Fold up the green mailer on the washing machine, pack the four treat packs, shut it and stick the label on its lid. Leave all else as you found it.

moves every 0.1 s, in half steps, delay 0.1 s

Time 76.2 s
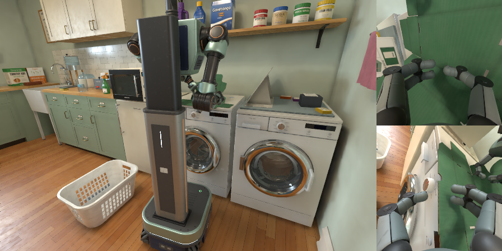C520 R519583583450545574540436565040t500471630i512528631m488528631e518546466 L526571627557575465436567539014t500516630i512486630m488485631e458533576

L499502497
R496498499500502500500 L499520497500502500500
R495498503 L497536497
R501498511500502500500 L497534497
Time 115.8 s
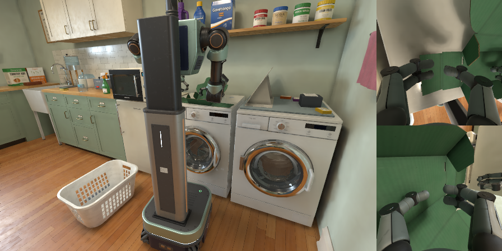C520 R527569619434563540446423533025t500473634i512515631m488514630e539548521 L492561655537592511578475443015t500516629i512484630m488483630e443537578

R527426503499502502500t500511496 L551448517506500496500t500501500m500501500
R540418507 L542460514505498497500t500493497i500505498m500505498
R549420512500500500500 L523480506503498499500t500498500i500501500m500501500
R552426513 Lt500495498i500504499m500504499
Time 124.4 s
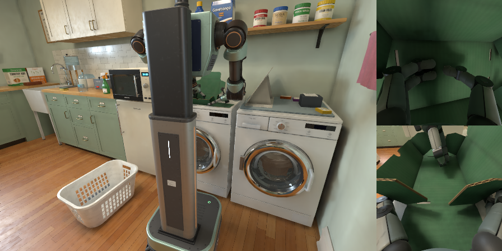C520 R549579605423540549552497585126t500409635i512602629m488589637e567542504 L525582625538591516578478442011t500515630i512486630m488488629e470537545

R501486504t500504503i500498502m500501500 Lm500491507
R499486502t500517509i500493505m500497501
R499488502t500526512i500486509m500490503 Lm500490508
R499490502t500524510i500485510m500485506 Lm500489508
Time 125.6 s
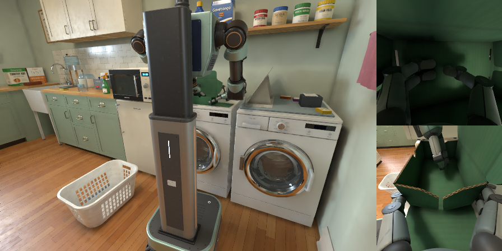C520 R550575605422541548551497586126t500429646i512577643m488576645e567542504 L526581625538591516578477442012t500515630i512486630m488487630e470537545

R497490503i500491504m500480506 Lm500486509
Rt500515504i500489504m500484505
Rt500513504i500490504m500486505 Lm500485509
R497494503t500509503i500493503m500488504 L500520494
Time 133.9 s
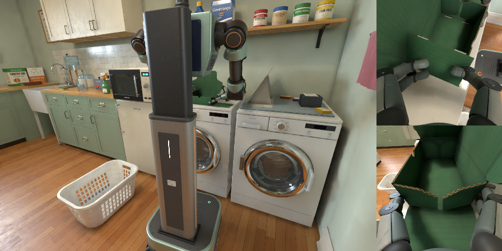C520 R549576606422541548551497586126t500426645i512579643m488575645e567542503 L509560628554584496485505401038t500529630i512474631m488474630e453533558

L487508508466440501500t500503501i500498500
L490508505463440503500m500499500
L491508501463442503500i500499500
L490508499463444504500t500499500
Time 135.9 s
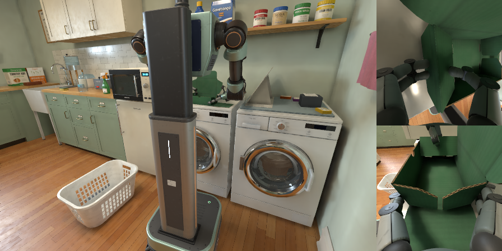C520 R549576606423541548552497585126t500426645i512579644m488575645e567542503 L510573632554584506569460440033t500525628i512476629m488475629e454536554

L511524523522498497500t500498500i500501501m500502501
L508518520520496498500t500496499
L505512516517496499500i500503500m500503500
L501510515515496501500t500495499i500503499m500503499
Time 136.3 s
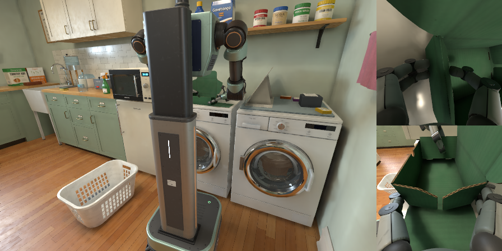C520 R549576606422540548552497585126t500426645i512579644m488575645e567542503 L513578637555581519570467436032t500525628i512476630m488477630e454538551

L500502513509496499500t500495499i500504499m500503499
L497496508504498499500m500503499
L494494504t500496499i500503499m500503499
L494492504t500494498i500504499m500504499
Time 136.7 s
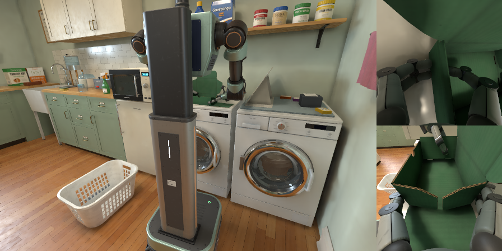C520 R549576606422540548552497585126t500426645i512579644m488575645e567542503 L513578639555580525571471436025t500522628i512480629m488480629e454539549

Lt500493498i500504499m500504499
Lt500492497i500504499m500504499
L496496501t500492497i500504499m500505499
Lt500491496i500505499
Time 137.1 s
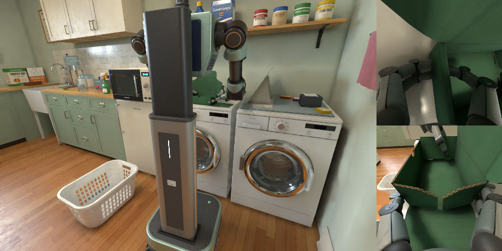C520 R549576606422540549552497585126t500426645i512579644m488575645e567542503 L513578640555580525571471436021t500521629i512482629m488482628e454539550

Li500505499m500505499
Lt500490495i500505498m500506498
Lt500489495i500507498m500507498
Lt500488494m500508497
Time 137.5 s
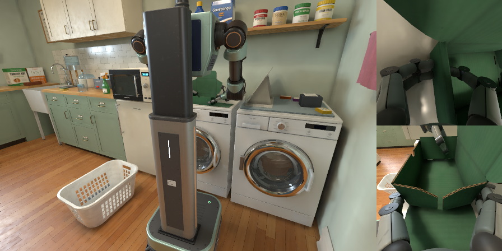C520 R549576606422540549552497585126t500426645i512579644m488575645e567542503 L512578640555580525571471436019t500520629i512484629m488483629e454539550

Li500508497
Lt500487494i500508497m500509497
Lt500487493
Li500509496m500509496
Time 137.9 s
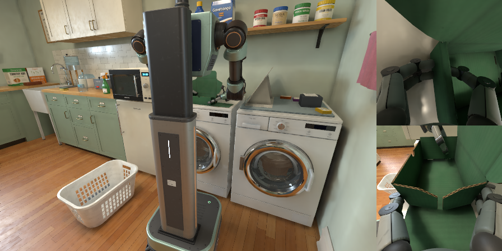C520 R549576606422540549552497585126t500426645i512579644m488575645e567542503 L512578640555580525571472436018t500519630i512484629m488484629e454539550

L500494500497500497500t500486492m500510496
L498490499492500487500m500510495
L498486499486500479500
L497482501485500474500
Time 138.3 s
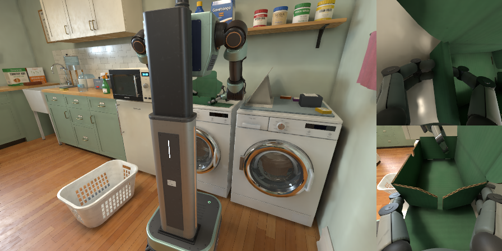C520 R549576606422540549552497585126t500426645i512579644m488575645e567542503 L512578640559578523569466437018t500519630i512485629m488484629e453538551

L497482501487500477500t500485489
L498486499491500484500
L501490498
Li500506498m500511497
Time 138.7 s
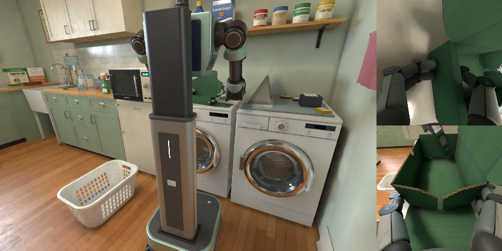C520 R549576606422540549552497585126t500426645i512579643m488575645e567542503 L512576640568572517564453439019t500521632i512487628m488483628e449537553

hold
L501494498497500495500
L500494500493500489500t500483487i500505499m500510498
L498494499490500486500
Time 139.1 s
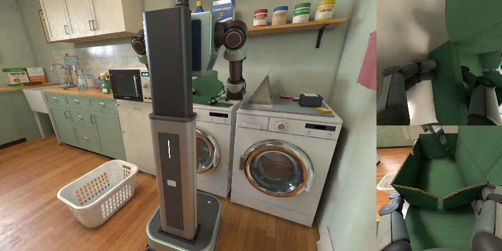C520 R549576606423540549552496585126t500426645i512579643m488576645e567542503 L512575640569571517564452439018t500521632i512487628m488483628e449537553

Rt500512504i500490504m500488504 L498494499491500484500
Rt500518505i500485506m500484505 L499492497491500484500
Ri500484506m500483505 L501492498493498489500t500482485i500503500
Rt500516504i500486505m500488504 L501494498
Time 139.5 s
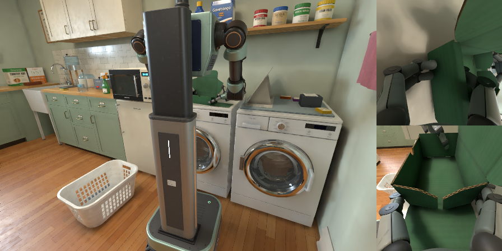C520 R549576606423540549552496585126t500427645i512578644m488575645e567542503 L512575640574566513559444442019t500521633i512488627m488482628e447536555

Rt500513503i500488504m500490503
Rt500511503i500491504m500491503 Li500502501m500511499
Rt500510503i500493503m500492503 L499496497496500494500
Rt500509503i500494503 L499494497493500489500
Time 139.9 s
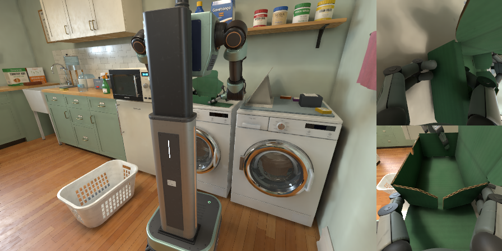C520 R549576606423540549552496585126t500427645i512579643m488576645e567542503 L512575640575565513559444442019t500521633i512488628m488482628e447536555

Rt500508503i500494503m500493503 L498494499490500486500
Rt500511503i500490504m500487504 L498494499491500484500t500481484i500502501m500510500
Rt500518505i500484506m500482506 L498494499491498484500
Rt500519505i500482507m500481506 L499492497
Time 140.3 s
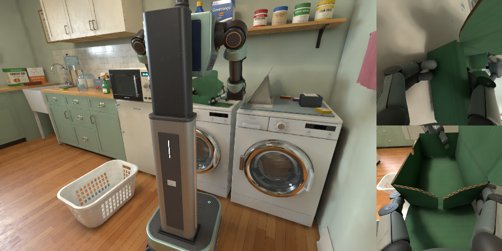C520 R549576606423540549552496585126t500427645i512579643m488576645e567542503 L512575640579561510555438445020t500521633i512487628m488481627e446535557

Rt500516504i500485505m500487504 Lt500481482
Rt500513504i500488505m500489504
Rt500511503i500491504m500491503
Rt500510503i500492503m500491503
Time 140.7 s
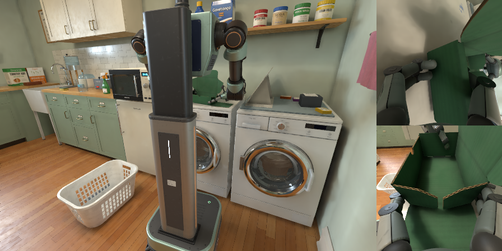C520 R549575606423540549552496585126t500427645i512578643m488576645e567542503 L512575640580560510555436445020t500522634i512487629m488481627e446535557

Ri500493503m500492503 L501498498
Rt500509503i500493503m500491503 L501504498t500480481i500502501m500510501
Ri500492503m500488504 L499506496497500497500
Rt500516504i500485505m500483505 L499502496501498503500
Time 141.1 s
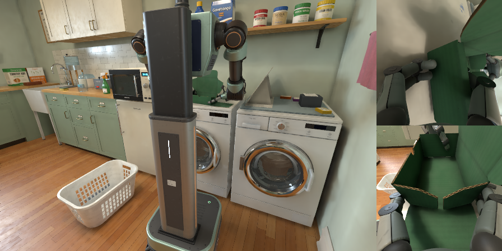C520 R549576606423540549552496585126t500427645i512579643m488576645e567542503 L512576640580560510555436445020t500521633i512487629m488481628e446534557

Rt500520505i500482507m500480506 L499498496504496506500t500482483i500501501m500509502
Rt500516504i500486505m500484505 L499498496506494508500t500484485i500500501m500508502
Rt500512503i500491504m500490503 L499498496506494508500t500490492m500505501
Rt500508503i500496502m500493503 L501496498506496508500t500499499m500502499
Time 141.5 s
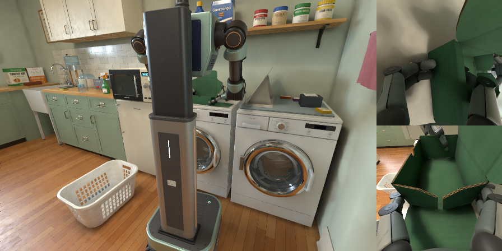C520 R549576606423540549552496585126t500427645i512577644m488575645e567542503 L512577640574565516561444444020t500520632i512486630m488480630e447536554

Rt500506503i500499501m500494503 L501498498505496510500t500502501i500500499m500500499
Ri500499501m500494503 L499500497507496511500t500503501i500498500m500498499
Rt500507502i500496502m500489504 L499502497509494516500i500499499m500499499
Rt500514504i500489505m500484505 L499502497515492524500t500502499i500498499m500497499
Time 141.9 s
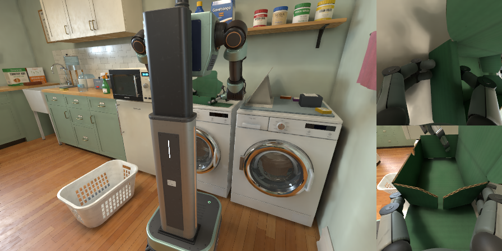C520 R549576606422540548552497585126t500426645i512580643m488577645e567542503 L512577640567571522568453443024t500523633i512485630m488480629e448538552

Rt500522505i500482507m500478506 L501502496520490530500t500503499i500497500
Ri500482506m500478506 L502504494520488534500i500497500m500500499
Rt500518504i500486505m500485505 L502506494522488537500t500504498i500496501m500501501
R501498498t500514504i500489504m500488504 L503504497523488537500t500500497i500496501m500501502
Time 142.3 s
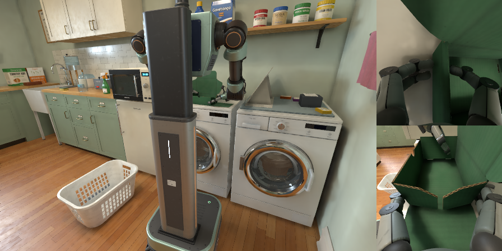C520 R549576606422540548552497586126t500427645i512577644m488575645e567542503 L512578640547580537580478444029t500527632i512482629m488478628e455541545

Rt500510503i500494503m500491503 L501502498521490532500t500495497i500500501m500502502
Rt500508502i500498501m500494502 L501500498511494518500t500496499m500503502
Rt500507502i500499500 Lt500496499i500501500m500499500
Lt500493498i500503499m500502499
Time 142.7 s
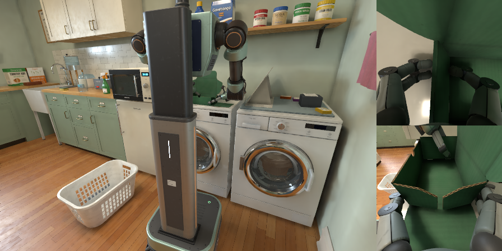C520 R549576606422540548552497586126t500426645i512579643m488576645e567542504 L512578640530582549585500448027t500525630i512481630m488480630e465542539

Rt500506503i500498501m500492503 Lt500488495i500506497m500505497
Rt500507503i500497502m500490504 Lt500485493i500509496m500509496
Rt500509503i500495503m500489504 Lt500489495m500507497
Rt500511503i500493503m500489504 Lt500493497i500506498m500504499
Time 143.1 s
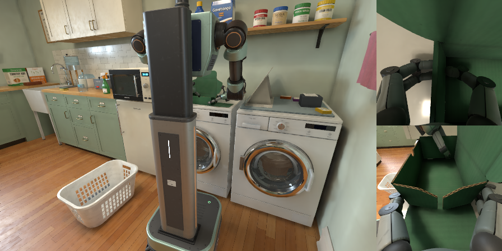C520 R549576606422541548551497586126t500426645i512579643m488575645e567542504 L512579640530582549585500448016t500518628i512485628m488484628e465542539

Rt500510503 L496498499499500497500t500491496i500508498m500506499
Rm500490503 L498496499496500492500t500490495i500509497m500507498
Rt500509503i500495502m500491503 L498494499492500487500t500488493i500511496m500509497
Ri500496502 L499494497489500482500t500487493m500509497
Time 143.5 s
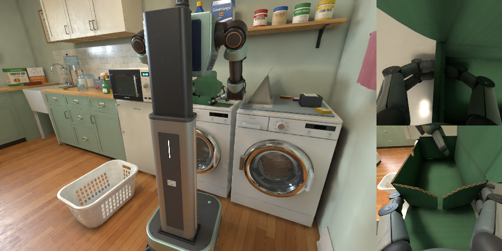C520 R549576606422540548551497586126t500426645i512578644m488575645e567542504 L512578640533582547585495448014t500517629i512486629m488485629e464542539

L499494497490500480500i500510496
Rt500509503 L501494498490500480500t500486492i500510496m500510496
Rm500492503 L501494498488500479500
L501494498487500481500
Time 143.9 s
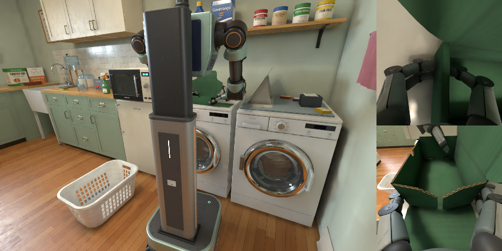C520 R549576606422540548551497586126t500426645i512578644m488575645e567542503 L512578640545580540583479449013t500516630i512488629m488485629e459542542

Rt500508503i500496502 L499494497491500484500
Rm500491503
Lt500485489m500512495
hold
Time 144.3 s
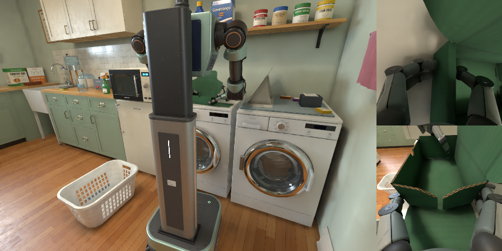C520 R549576606422540548552496586126t500426645i512579643m488575645e567542503 L512577640551578536581470450013t500517631i512489629m488484630e455542544

Li500508497
Rt500505502i500497501m500495502 Lt500490494i500505499m500508497
Rt500501500i500499500m500499500 Lt500498499i500501500m500502500
Rt500499500i500501499m500501500 Lt500501500i500499500m500499500
Rt500498500i500503499m500502500 Lt500501499
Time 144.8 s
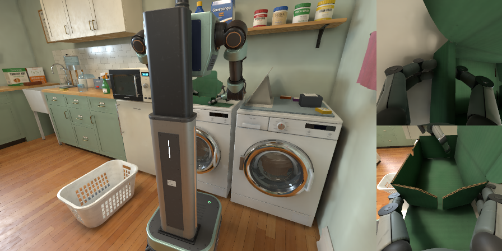C520 R549576606422540548552497586126t500425644i512579643m488576645e567542503 L512577640551578536581470450015t500518632i512488630m488484630e455542544

Rt500497499i500503498m500502499 Lt500500499
Rm500501500
L498498499501500503500i500501499
L499500497507500511500
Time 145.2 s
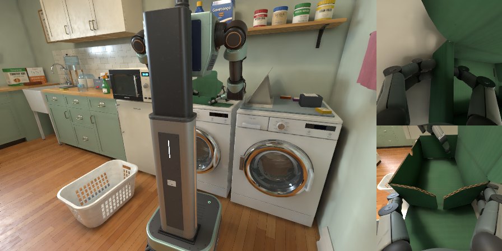C520 R549576606422540548551497586126t500422643i512582641m488579644e567542503 L512577640551578536581470450019t500520632i512486630m488482630e455542544

Rt500499500i500498502 L501500496511500516500
Rt500501501i500503499m500498501 L501500496513500519500t500498498i500502498
Rt500506503i500500501m500495502 L501498498509500516500
Rt500510504i500497501m500493502 L499498497505500510500t500497498i500500499
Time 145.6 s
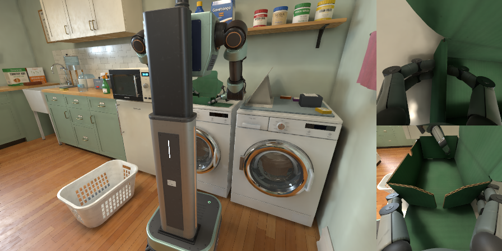C520 R549576606422540548551497586126t500420643i512584641m488579644e567542503 L512578640542581542584483448018t500519631i512486630m488482630e459542542

Rt500513505i500492503m500491503 L498498499500500500500t500495498i500501500m500502500
Rt500512505i500491504m500490504 L498498499493500489500t500491495i500505498m500505498
Rt500515505i500491504m500487505 L498494499489500482500t500487493i500510496m500509496
Rt500518505i500490504m500484505 L498494499487500481500t500487492i500511495m500511495
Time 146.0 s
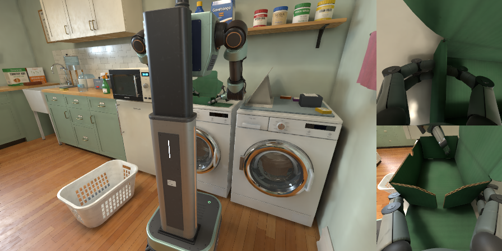C520 R549576606422540548551497586126t500424645i512581642m488577644e567542504 L512578640544580540584480449015t500517630i512486629m488483630e459542542

Rt500517505i500491504m500486505 L499494497489500482500t500487492i500511495m500512495
Rt500514505i500492503m500487505 L499494496492500485500
Rt500512504i500494502m500489504 L501496496495500490500
Rt500511504i500496502m500490504 Lt500487491
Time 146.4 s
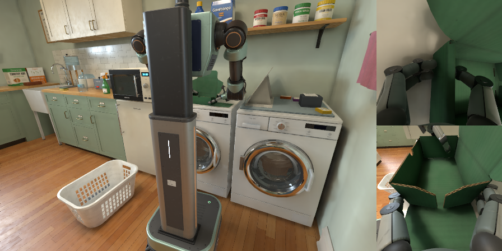C520 R549576606422540548551497586126t500425645i512580642m488577645e567542504 L512577640552578535581468450013t500516631i512488629m488483629e454542545

Rt500509504i500497502m500491504
Rt500508503i500498501 L501494496499498497500
Rt500507503m500492503
Rt500505502i500499500m500493502 L501496496
Rt500504501m500495502 L501496496497500495500
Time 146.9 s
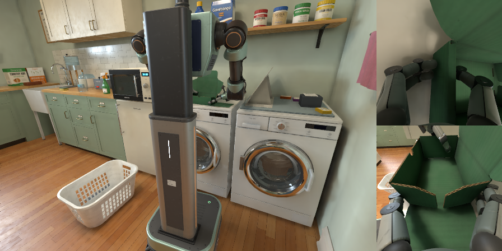C520 R550576606422541548551496586126t500424645i512581642m488578645e567542503 L512577640553577535581467451013t500516631i512488629m488483629e454542545

Rt500505502m500495502 L501496498492500487500
Rt500508503i500497502m500492503 L501494498489498482500
Rt500512504i500494503m500489504 L501492498488498479500
Ri500493503m500488504 L501492498489500482500
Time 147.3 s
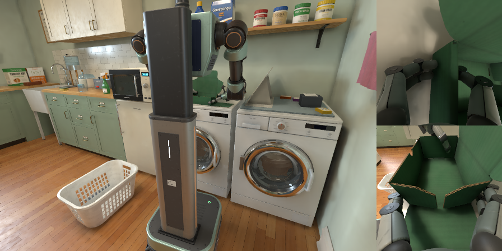C520 R550576606422541548551496586126t500424644i512581641m488578644e567542504 L512577640558575532578460452013t500516631i512489629m488483629e452541546

Rt500511504 Lt500485489i500507497m500513495
Rt500511504i500493503
Rt500513505m500487505
hold
Rt500513505
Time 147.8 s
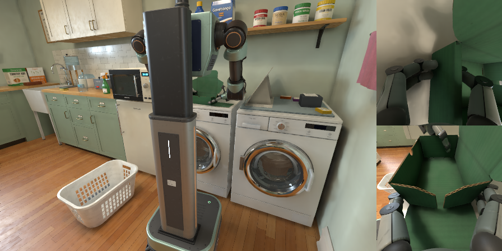C520 R550576606422540548551496586126t500424645i512580642m488577644e567542503 L512577640563572529575453453014t500517632i512489628m488482629e450541548

Rt500511504i500495503m500488505
Rt500509503i500496502m500489504 L503496497501500498500
Rt500508503i500496502m500490504 L503500497510506501500
Rt500506503i500497502m500491504 L504504495518512504500
Rt500506502i500498501m500492503 L502506494521516507500t500485487i500506498m500512496
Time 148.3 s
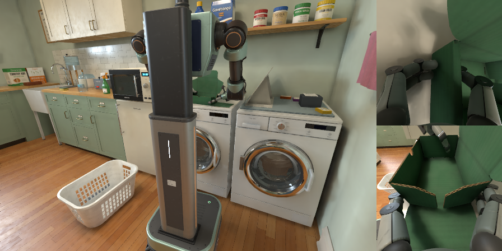C520 R550576606422541548551496586126t500424644i512581642m488577645e567542503 L512577640562572531574458448013t500517632i512489628m488483629e450541547

Rt500506502m500493503 L501506496523516508500
Rt500505502i500499500m500494502 L501508496525516506500
Rt500504502 L502510494525514502500t500486489i500508497m500508497
Rt500505503i500499501 L502514494525508494500
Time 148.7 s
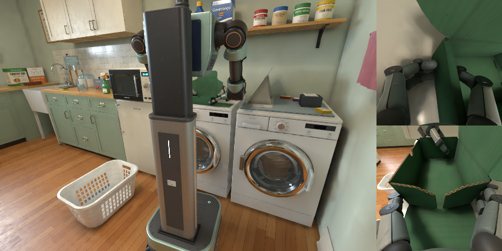C520 R549576606422541548552497586126t500423644i512581642m488577645e567542503 L512579641562570536570472434010t500515630i512488629m488487628e450543544

Rt500508504i500498502m500493503 L500518494523504489500i500509497m500505499
Rt500510504i500496502m500492503 L500520494515502492500
Rt500509503i500496502m500493503 L498524493510502495500
Rt500507503i500498501m500494503 L498526493509502492500t500491493i500510496m500506498
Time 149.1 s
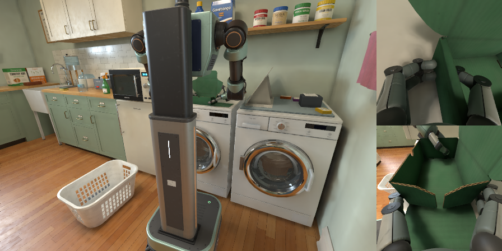C520 R549576605422540548552497586126t500423644i512581642m488577645e567542503 L513578641565562544568478430007t500512628i512488629m488488628e448545540

Rt500506502 L498528493509502492500
L498528493
Rt500504501i500499500m500494502
Rt500502501m500495502
